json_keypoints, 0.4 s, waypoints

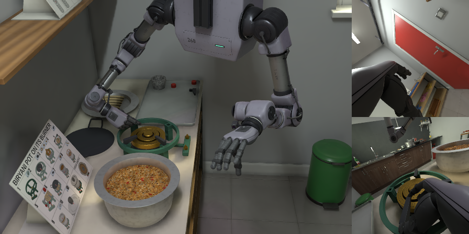R 78 -405 110, -73 22 -64, 36 93 -8, 42, tips 15 7 124, 24 84 126, 5 45 63, -12 43 56, -28 40 51. L 497 322 399, 65 17 -74, -76 20 -62, 96, tips 15 12 123, 26 -105 124, 5 -106 125, -16 -106 122, -40 -102 103. Base. Camera 1328 752 1122, -70 -51 -51, -57 82 -4
{"right": {"points": [166.0, -431.3, 187.2, 67.1, -433.5, 112.5, 89.3, -375.6, 107.3], "thumb": [14.5, 7.3, 124.3], "index": [23.9, 84.0, 125.6], "middle": [5.0, 45.1, 62.6], "ring": [-11.8, 43.3, 55.8], "little": [-27.7, 40.0, 50.7]}, "left": {"points": [418.8, 301.6, 488.5, 452.5, 333.2, 363.5, 540.7, 310.2, 435.4], "thumb": [15.0, 12.0, 123.1], "index": [25.9, -105.4, 124.4], "middle": [5.0, -106.2, 125.3], "ring": [-16.1, -106.4, 121.7], "little": [-39.7, -102.0, 103.2]}, "base": [0.0, 0.0, 0.000]}

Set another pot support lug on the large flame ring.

{"right": {"points": [166.3, -430.5, 181.4, 70.1, -425.4, 106.1, 86.9, -381.8, 102.2], "thumb": [20.1, 45.4, 116.4], "index": [20.9, 48.2, 116.7], "middle": [5.0, 44.3, 63.1], "ring": [-11.7, 43.4, 55.8], "little": [-27.5, 40.0, 50.6]}, "left": {"points": [418.8, 301.7, 488.7, 452.6, 333.3, 363.7, 540.7, 310.3, 435.5]}}
